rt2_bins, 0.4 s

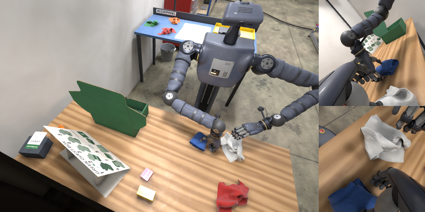R 456 32 42, 2 -52 -86, -4 86 -52, 61, tips 15 8 125, 21 85 126, 4 85 125, -12 84 121, -28 86 109. L 381 196 118, 20 -38 -91, -42 80 -43, 56, tips 15 -12 124, 21 -83 125, 4 -83 125, -13 -83 122, -28 -84 109. Base. Camera 1003 -134 962, -62 -18 -76, -30 95 2

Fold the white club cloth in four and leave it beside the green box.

0 128 130 130 144 130 128 94 128 129 128 128 128 128 128 128 128 128 128 128 128 128 128 128 128 128 128 128 128 106 128 128 128 128 128 128 128 128 128 128 128 128 128 128 128 128 128 128
